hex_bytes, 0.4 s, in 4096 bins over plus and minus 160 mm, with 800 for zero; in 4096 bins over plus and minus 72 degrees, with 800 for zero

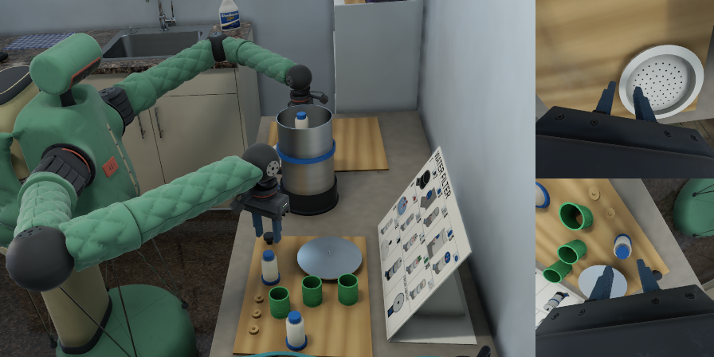R -69 836 1071, 0 100 1, -84 0 54, 42. L 48 913 1746, 0 100 0, -49 1 -87, 32. Base. Camera 984, -4 53 85, 100 8 0

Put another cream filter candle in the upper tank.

8847D78667F980A7809E98007FC803800800800B5E800800800
